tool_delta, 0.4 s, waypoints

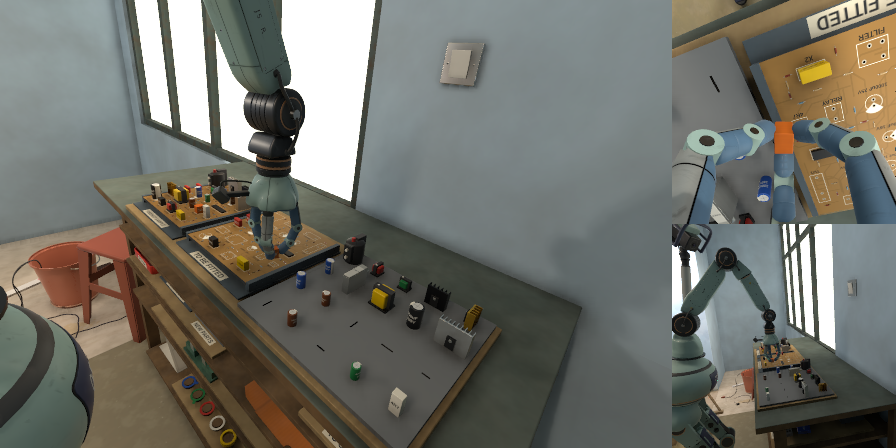R -94 313 539, 0 100 -2, 4 2 100, 17, tips 0 -17 146, 14 8 146, -15 9 146. Base. Camera 1197, 4 42 91, 100 -9 0

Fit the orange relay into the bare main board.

R529546518499500463485t500503499i496497498m502499498 B500500500
